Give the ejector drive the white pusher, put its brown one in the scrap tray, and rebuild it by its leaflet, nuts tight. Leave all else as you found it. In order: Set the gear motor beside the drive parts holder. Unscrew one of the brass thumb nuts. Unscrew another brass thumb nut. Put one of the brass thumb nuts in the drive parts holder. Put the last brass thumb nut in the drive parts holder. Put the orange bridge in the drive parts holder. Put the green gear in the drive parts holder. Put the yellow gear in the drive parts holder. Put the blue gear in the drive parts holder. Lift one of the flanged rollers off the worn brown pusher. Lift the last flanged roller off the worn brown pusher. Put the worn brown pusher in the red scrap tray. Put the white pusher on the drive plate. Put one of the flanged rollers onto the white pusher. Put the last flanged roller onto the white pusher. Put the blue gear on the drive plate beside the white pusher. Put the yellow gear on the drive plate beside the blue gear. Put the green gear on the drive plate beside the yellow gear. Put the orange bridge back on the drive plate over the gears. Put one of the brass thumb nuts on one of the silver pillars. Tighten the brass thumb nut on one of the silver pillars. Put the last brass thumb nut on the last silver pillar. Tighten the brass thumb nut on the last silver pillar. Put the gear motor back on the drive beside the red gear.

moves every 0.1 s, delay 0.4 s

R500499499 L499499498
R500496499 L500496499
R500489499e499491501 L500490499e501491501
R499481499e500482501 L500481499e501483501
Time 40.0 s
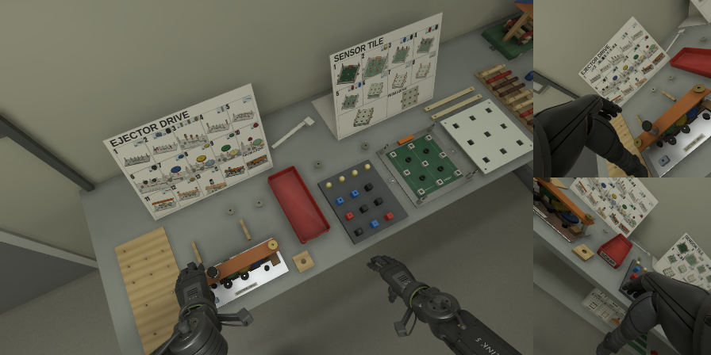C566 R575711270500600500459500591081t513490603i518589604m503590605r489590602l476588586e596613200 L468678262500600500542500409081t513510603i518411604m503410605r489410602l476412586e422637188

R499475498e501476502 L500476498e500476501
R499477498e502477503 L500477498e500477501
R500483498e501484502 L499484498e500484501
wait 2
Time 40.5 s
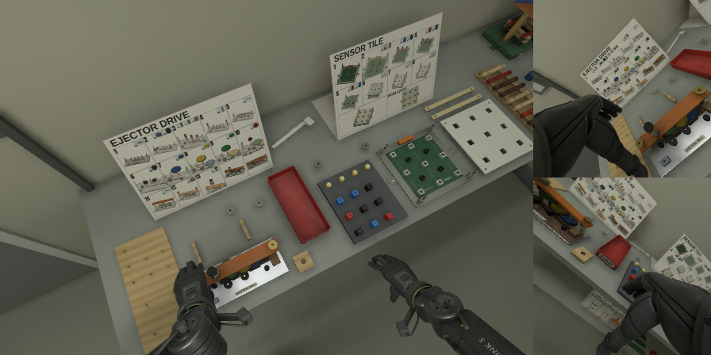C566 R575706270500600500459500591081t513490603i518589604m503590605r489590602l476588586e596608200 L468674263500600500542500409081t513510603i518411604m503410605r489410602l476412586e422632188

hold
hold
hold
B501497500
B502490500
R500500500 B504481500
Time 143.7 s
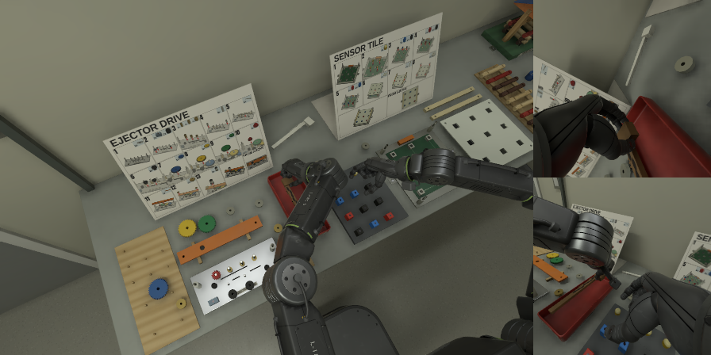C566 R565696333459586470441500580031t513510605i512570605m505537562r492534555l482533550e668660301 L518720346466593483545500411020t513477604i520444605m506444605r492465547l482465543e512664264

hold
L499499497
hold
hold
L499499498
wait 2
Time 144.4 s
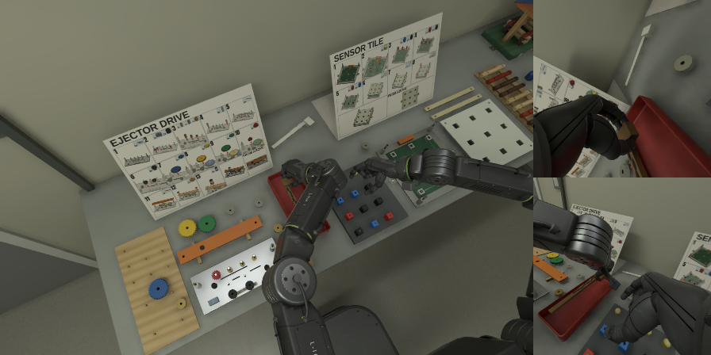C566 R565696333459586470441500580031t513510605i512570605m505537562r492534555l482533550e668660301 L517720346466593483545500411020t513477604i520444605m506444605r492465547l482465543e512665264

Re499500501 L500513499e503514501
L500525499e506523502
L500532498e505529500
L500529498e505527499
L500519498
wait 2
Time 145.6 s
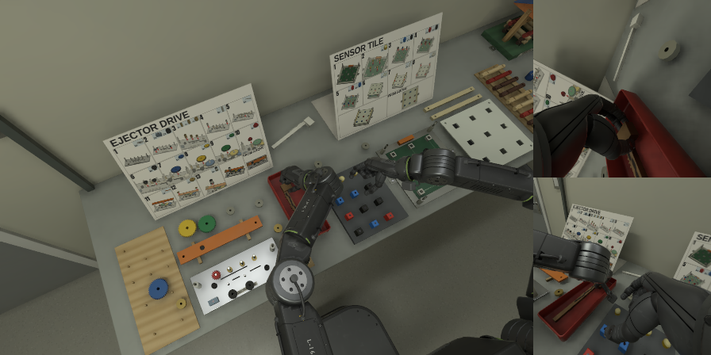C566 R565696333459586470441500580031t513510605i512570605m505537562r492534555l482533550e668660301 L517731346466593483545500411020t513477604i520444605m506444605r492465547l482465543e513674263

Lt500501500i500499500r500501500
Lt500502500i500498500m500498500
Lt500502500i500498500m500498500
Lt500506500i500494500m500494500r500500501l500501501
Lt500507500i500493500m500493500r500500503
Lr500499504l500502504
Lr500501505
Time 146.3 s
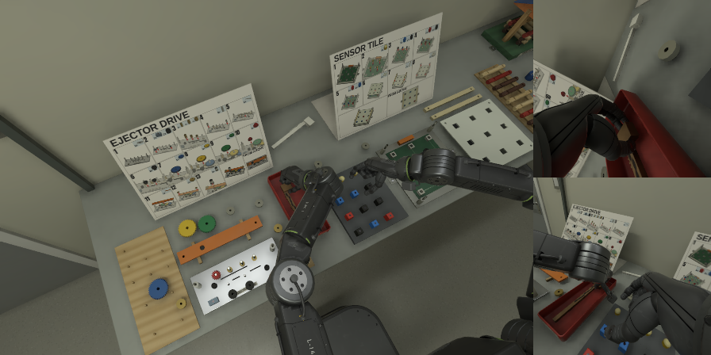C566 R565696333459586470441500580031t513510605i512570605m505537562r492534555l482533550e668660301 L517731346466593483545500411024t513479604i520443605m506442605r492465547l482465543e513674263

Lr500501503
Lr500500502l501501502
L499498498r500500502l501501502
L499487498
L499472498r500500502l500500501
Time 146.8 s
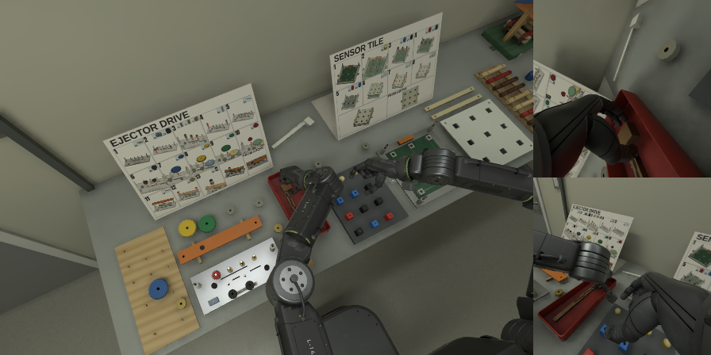C566 R565696333459586470441500580031t513510605i512570605m505537562r492534555l482533550e668660301 L517731346466593483545500411039t513486604i520435605m506435605r492466552l482467546e513674263

L499454498l500500501
Re499500500 L498441497r500500501e493463499
L489438489500502500500l500499501e482451493
L477444479500504500500e469442483
L462460467499507500500e453450472
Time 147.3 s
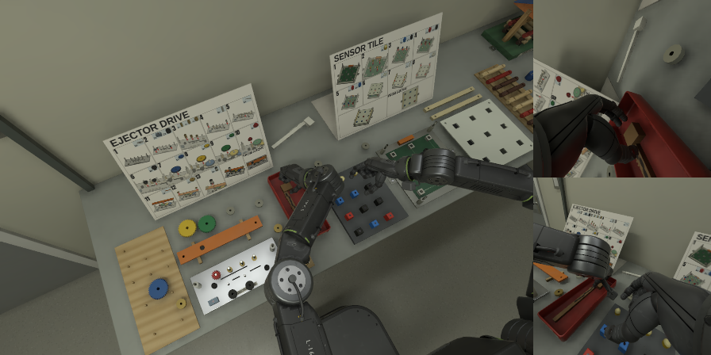C566 R565696333459586470441500580031t513510605i512570605m505537562r492534555l482533550e668660301 L517726346466593483545500411039t513487604i520435605m506435605r492466554l482468549e512672263

L451477458499509499500e442463461
L445490453499510499500e438478454
L443496451499511499500e439487448
L443498451499511499500e444494445
L443498451499511500500e449498442
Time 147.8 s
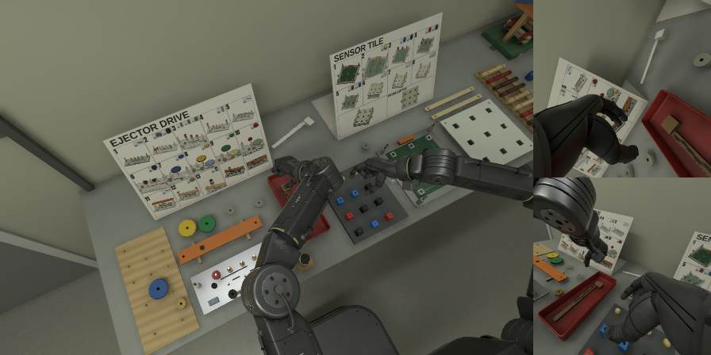C566 R565696333459586470440500580031t513510605i512570605m505537562r492534555l482533550e668659301 L510705340465593486540501409039t513487604i520435605m506435605r492466555l482467550e502654259

L443498451499511500500e454501439
L442498451499511500500e459505437
L442499451499511500500e465506436
L443499452500511499500
L444498452500511499500
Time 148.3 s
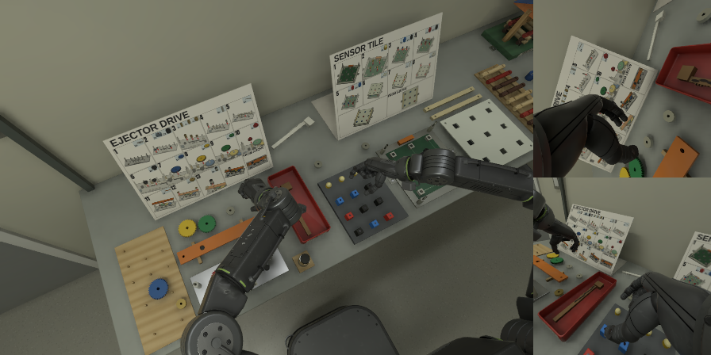C566 R565696333459586470441500580031t513510605i512570605m505537562r492534555l482533550e668659301 L487703322463593491526501403039t513487604i520435605m506435605r492466555l482467550e477647238

L444498452500511500500
L443498452499511500500
L444498452500511500500
L447498455500511500500e496511449
L451498458500510500500
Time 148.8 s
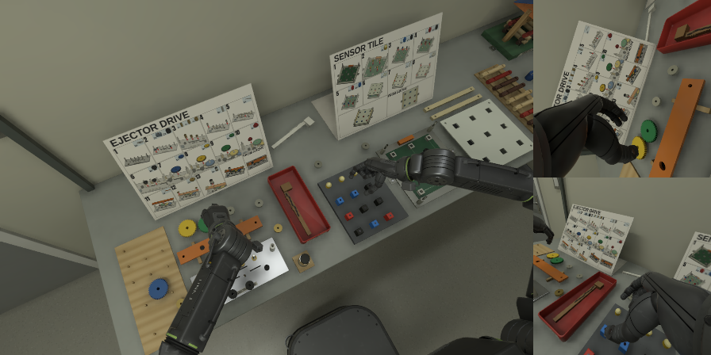C566 R564696333459586470441500580031t513510605i512570605m505537562r492534555l482533550e668659301 L463703303463593497510501401039t513487604i520435605m506435605r492466555l482467550e462650212

L461498467500508500500
L472498475500505500500
L484498486500503501500
hold
L498499497
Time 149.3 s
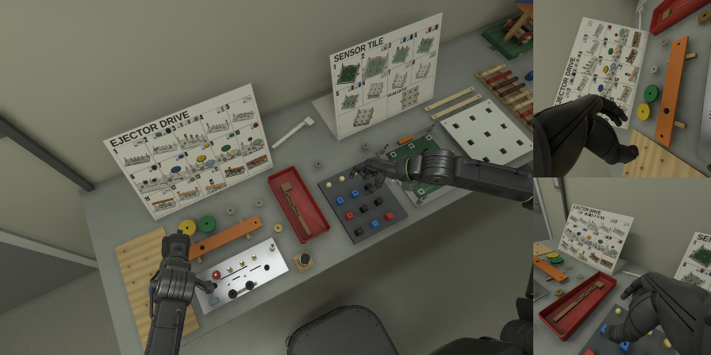C566 R564696333459586470441500580031t513510605i512570605m505537562r492534555l482533550e668660301 L440702284463593503494500400039t513487604i520435605m506435605r492466555l482467550e458656186

hold
hold
hold
hold
hold
L502499500
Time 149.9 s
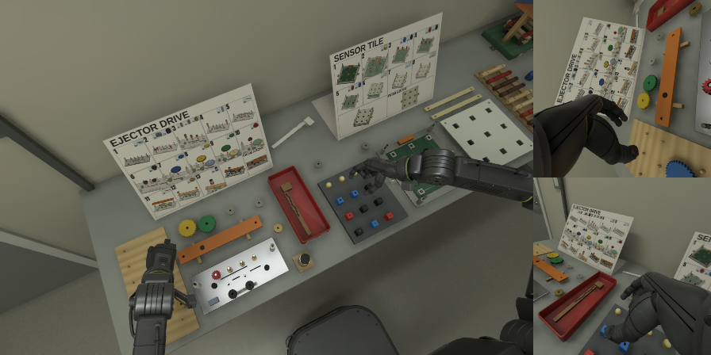C566 R564696333459586470441500580031t513510605i512570605m505537562r492534555l482533550e668660301 L435702281462593504491500400039t513487604i520435605m506435605r492466555l482467550e458658182

hold
L502499500
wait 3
B501500494
B503499483
B505498471
L502500501 B507497459
B508496448
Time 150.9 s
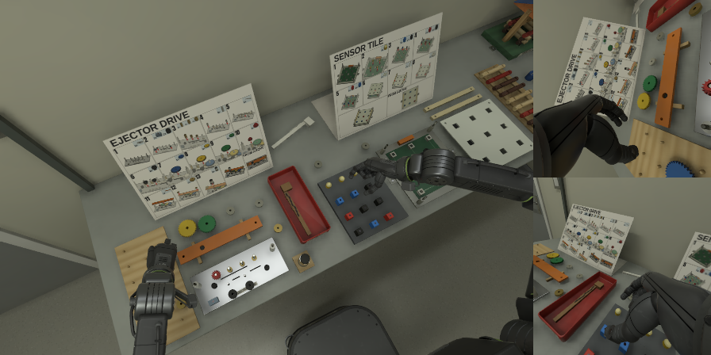C566 R564696333459586470441500580031t513510605i512570605m505537562r492534555l482533550e668660301 L436702281462593504491500400039t513487604i520435605m506435605r492466555l482467550e458658183

L502499500 B510495439
B511494432
B512494425
B513494421
B514494419
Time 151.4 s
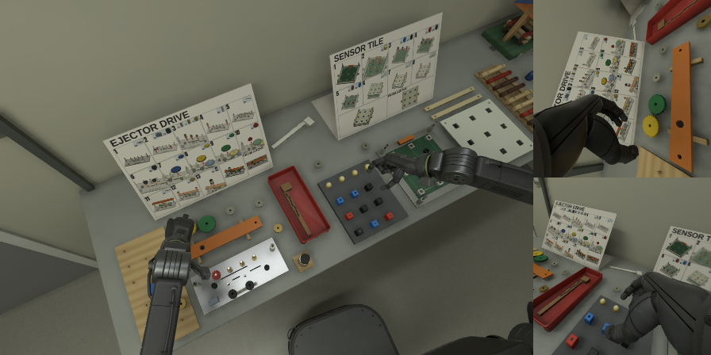C566 R580696338456587475450500587031t513510605i512570605m505537562r492534555l482533550e679660295 L446702301463593508480500402039t513487604i520435605m506435605r492466555l482467550e458658201

B514493419
B513493421
L501498498500500500500 B512494425
B511495430
L500499498 B510495437
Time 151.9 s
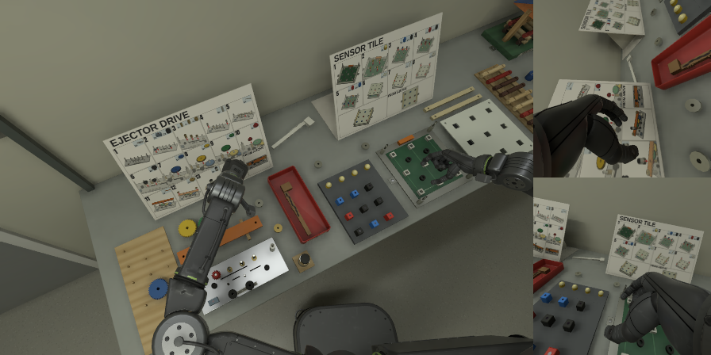C566 R619696342451586488475500597031t513510605i512570605m505537562r492534555l482533550e703660274 L480702343467593517454500411039t513487604i520435605m506435605r492466555l482467550e464658243

B509496447
B507497458
B505497469
B503498481
hold
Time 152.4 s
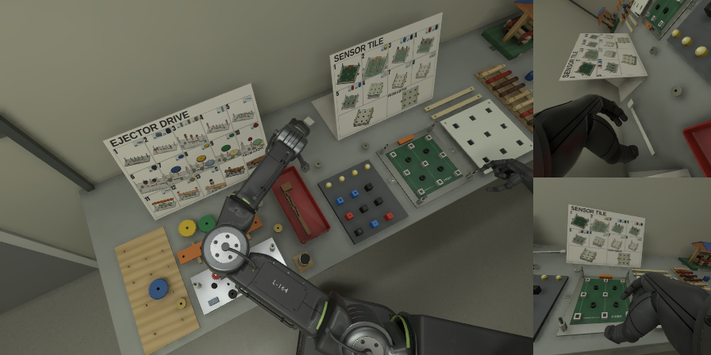C566 R657696336450586501501500600031t513510605i512570605m505537562r492534555l482533550e720660249 L523702373472593525433500426039t513487604i520435605m506435605r492466555l482467550e481658281

hold
hold
hold
hold
hold
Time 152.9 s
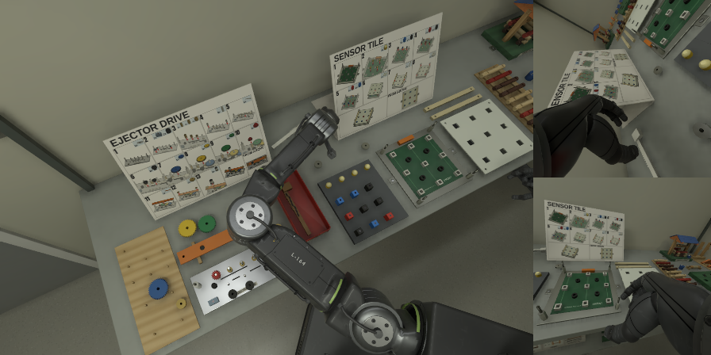C566 R671696331450586506511500599031t513510605i512570605m505537562r492534555l482533550e724660238 L541702381475593528426500433039t513487604i520435605m506435605r492466555l482467550e490658294

hold
L498506509
L495514520
L493523532
L492529540
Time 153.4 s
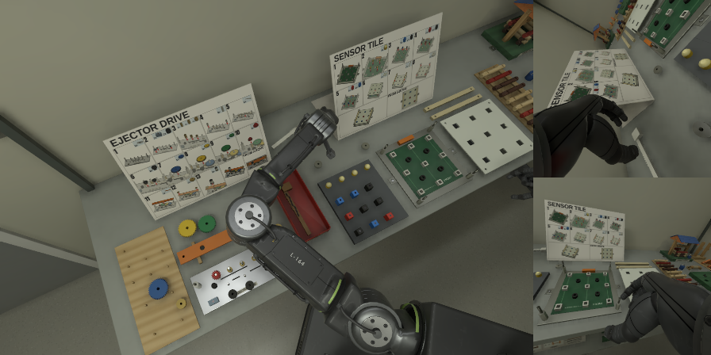C566 R670696331450586506511500599031t513510605i512570605m505537562r492534555l482533550e724660238 L541702381475593528426500433039t513487604i520435605m506435605r492466555l482467550e490658294

L492533544
L494534545
L498533542501499500500
L503530536
L505524527
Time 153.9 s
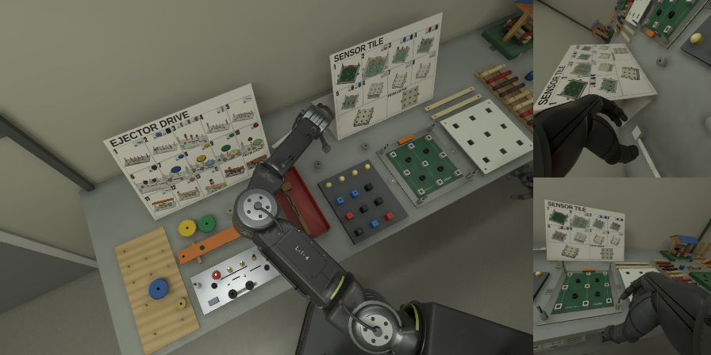C566 R670696332450586506511500599031t513510605i512570605m505537562r492534555l482533550e724660238 L539708390475593527426500433039t513487604i520435605m506435605r492466555l482467550e495658299

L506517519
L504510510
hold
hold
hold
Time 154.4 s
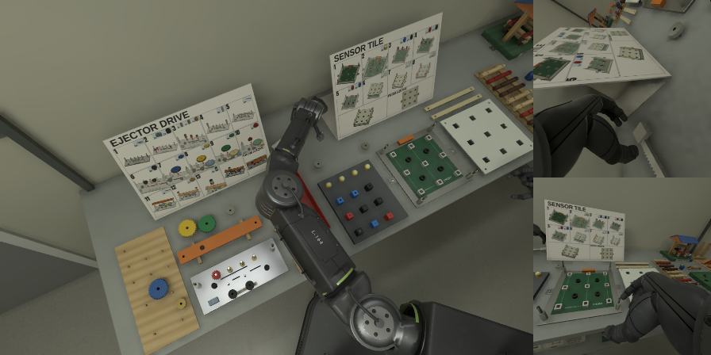C566 R670696332450587506511500599031t513510605i512570605m505537562r492534555l482533550e724659238 L539721406475593527426500433039t513487604i520435605m506435605r492466555l482467550e508663311

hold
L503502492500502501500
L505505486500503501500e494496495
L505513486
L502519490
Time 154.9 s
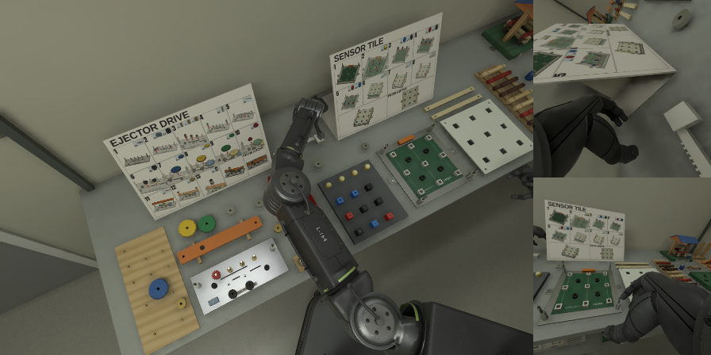C566 R670696331450586506511500599031t513510605i512570605m505537562r492534555l482533550e724659238 L539724409475593528426500433039t513487604i520435605m506435605r492466555l482467550e511665313

L501521495
L500518498
L501511499
hold
L500501498
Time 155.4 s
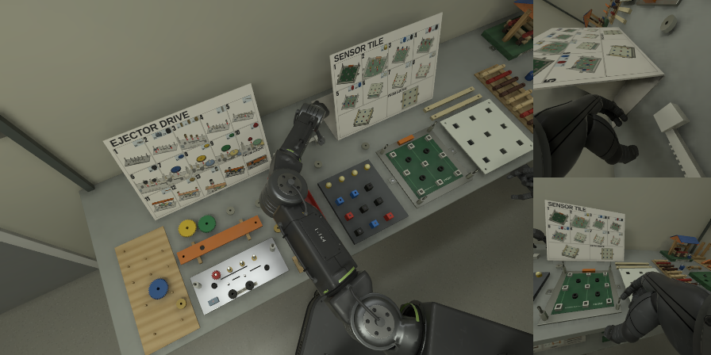C566 R670696331450586506511500599031t513510605i512570605m505537562r492534555l482533550e724659238 L541727406475592528424500434039t513487604i520435605m506435605r492466555l482467550e509665312

hold
hold
L500487494
L501477488500501500500
L505475479500507500500
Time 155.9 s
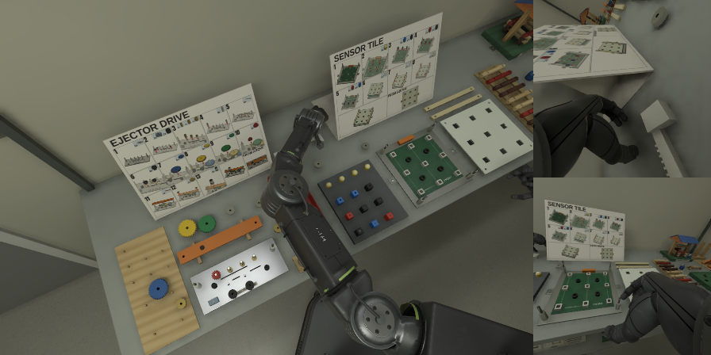C566 R670696331450586506511500599031t513510605i512570605m505537562r492534555l482533550e724659238 L541732406475593528424499435039t513487604i520435605m506435605r492466555l482467550e510667313

L510482472500514500500
L514491468500519500500
L515496468500520500500
L513499473500516500500
L510499480499512499500
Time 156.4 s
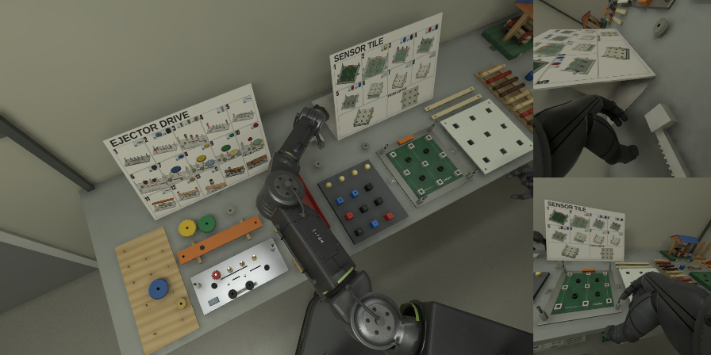C566 R670696331450586506511500599031t513510605i512570605m505537562r492534555l482533550e724659238 L541727402476592529422499437039t513487604i520435605m506435605r492466555l482467550e505664309

L506499488
hold
L501500497500501500500
hold
hold
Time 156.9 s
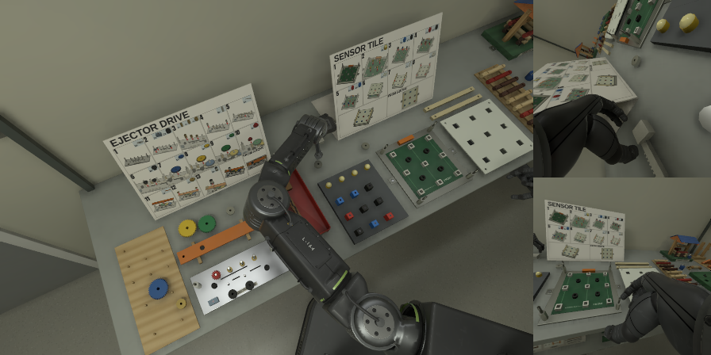C566 R670696331450586506511500599031t513510605i512570605m505537562r492534555l482533550e724659238 L546725392482592534411499455039t513487604i520435605m506435605r492466555l482467550e499665304

hold
L500508499e503500503
L500516499e503503504
L499520499e505505505
L499518499
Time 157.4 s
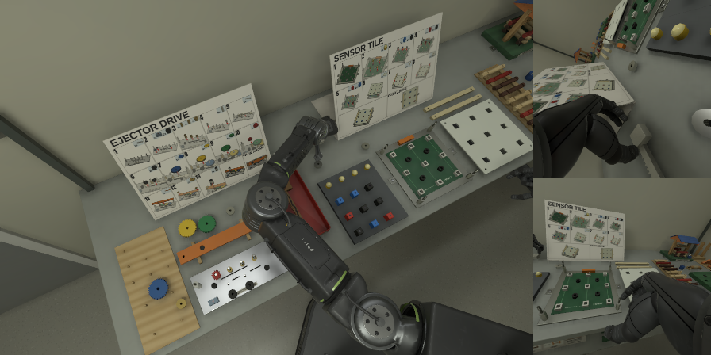C566 R670696331450586506511500599031t513510605i512570605m505537562r492534555l482533550e724659238 L547725391484593534409500458039t513487604i520435605m506435605r492466555l482467550e499665304

L500510499500500499500
L500505498
hold
hold
hold
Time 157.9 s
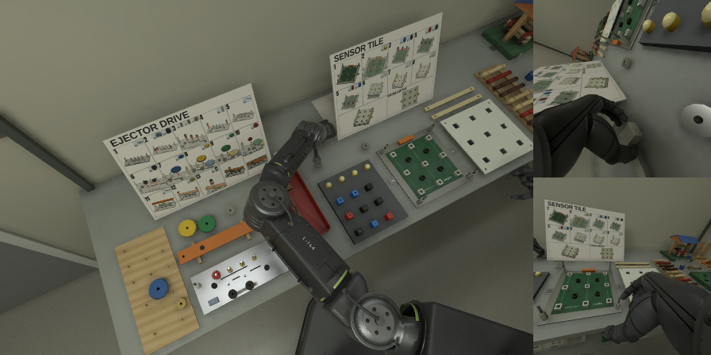C566 R670696332450586506511500599031t513510605i512570605m505537562r492534555l482533550e724659238 L547732391484593534409500458039t513487604i520435605m506435605r492466555l482467550e500667305

Lt500497500i500503500m499503500
Lt500492500i500508500m499508500
Lt500488500i500512500m500512500
Lt500489500i500511500m500511500
Lt500497499i500502499m500502499
Lt501491497i499503498m500503498r500500498l500500499
Lt502483495i499506498m500505497l501500498
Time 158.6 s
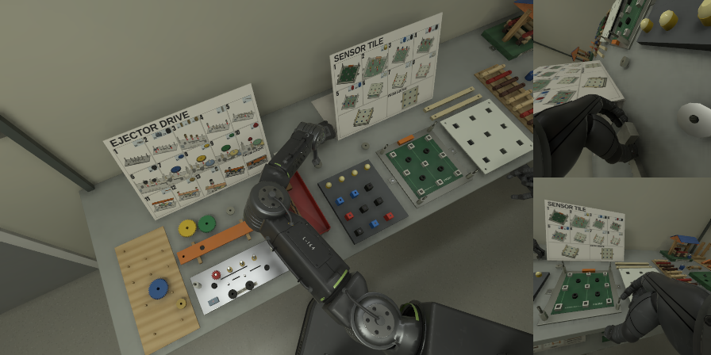C566 R670696331450586506511500599031t513510605i512570605m505537562r492534555l482533550e724659238 L547732391484593534409500458030t513482604i520440605m505440605r492466555l482467550e500667305

Li499507498m500507497r500500497
L501497499t501484495i499509498m499508497l501500498
L501488499m499509497r500500498l500500498
L501476498r500500498l500500498
L502461494t501484495r500500498l500500498
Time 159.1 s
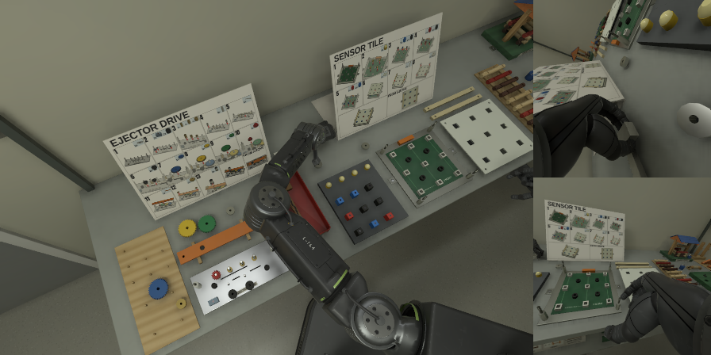C566 R670696332450586506511500599031t513510605i512570605m505537562r492534555l482533550e724659238 L547732391484593534409500458021t513477604i520444605m506444605r492466554l482467549e500667305

L505449488
L510442479r500500498l500499498
L515441471e487482485
L521448464500503500500e488483485
L527458460499506501500r500499498l500499499
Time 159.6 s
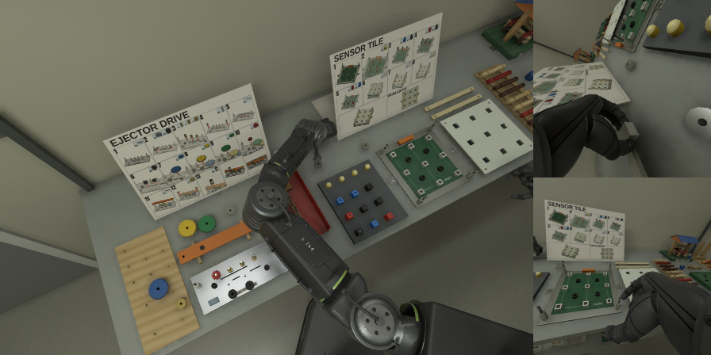C566 R670696332450586506511500599031t513510605i512570605m505537562r492534555l482533550e724659238 L547727390485593534409500458020t513477604i520445605m505445605r492466551l482467546e499665304

L536473456499512500500
L543485453499518500500
L548494451499522500500
L551498450500523500500m500507497r499499499
L551500450499523500500
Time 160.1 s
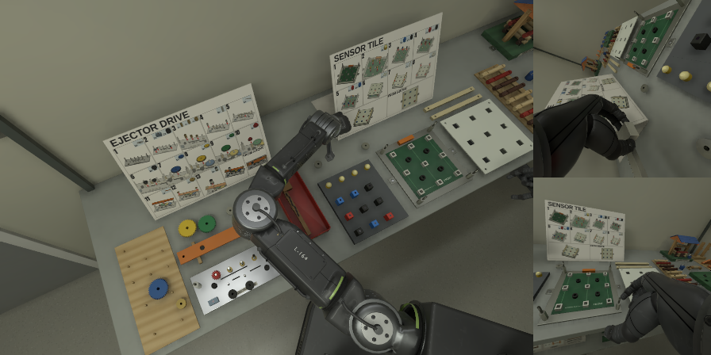C566 R670696331450586506511500599031t513510605i512570605m505537562r492534555l482533550e724659238 L553705379485592535408501460020t513477604i520445605m505445605r492466549l482466544e493659297

L552500449499524500500e509494510
L552500449499524500500e512493513
L551500450499524500500e516491516
L549500453499523499500
L544499457500521499500
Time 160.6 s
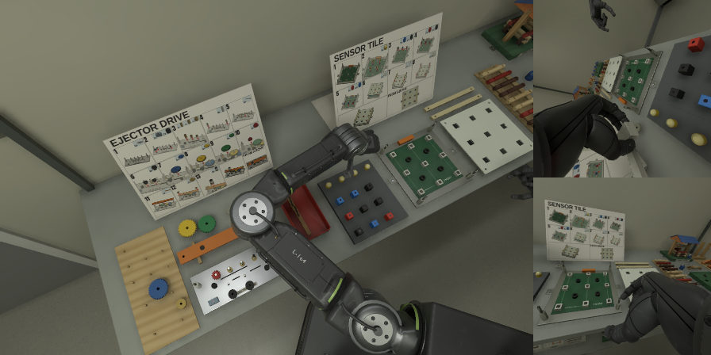C566 R670696331450586506511500599031t513510605i512570605m505537562r492534555l482533550e724659238 L572702361494592538401500486020t513477604i520445605m505445605r491465547l482465543e493658297

L536500465500517499500
L526500473500512500500
L516500484499507500500
hold
hold
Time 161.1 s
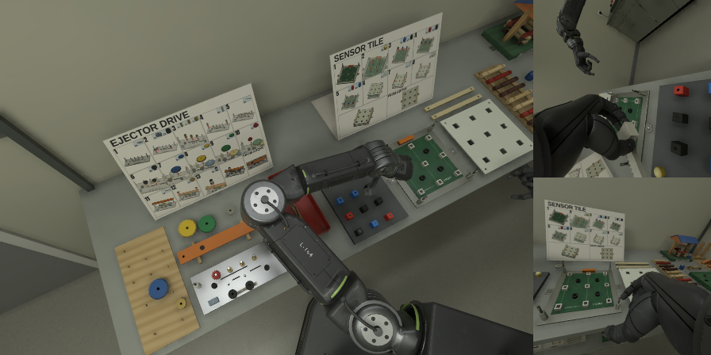C566 R670696331450586506511500599031t513510605i512570605m505537562r492534555l482533550e724659238 L592702342506593537402500517020t513477604i520445605m505445605r491464547l482465543e498655303

L500499498
hold
hold
B500500503
B498501510
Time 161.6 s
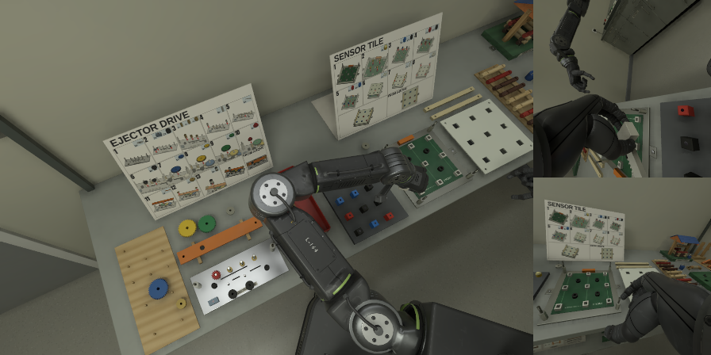C566 R670696331450586506511500599031t513510605i512570605m505537562r492534555l482533550e724659238 L599702335510593536404500528020t513477604i520445605m505445605r491464547l482465543e502654306

B496502522
B494503534
B493504546
B491505556
B489505565
B487505571
